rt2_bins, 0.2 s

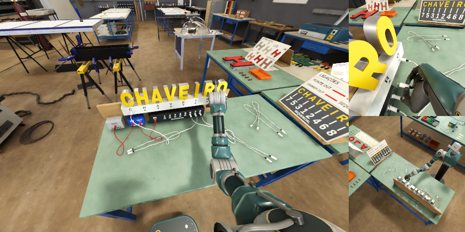R 656 -367 153, 59 23 -78, -1 -96 -29, 1, tips 17 34 106, 19 56 108, 7 45 65, -10 42 58, -22 41 52. Base. Head -11 46. Camera 132 -20 670, 68 -14 -72, -20 -98 0

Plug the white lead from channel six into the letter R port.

0 137 127 127 128 138 125 255 128 128 128 128 128 128 128 128 128 128 128 128 128 128 128 128 128 128 128 128
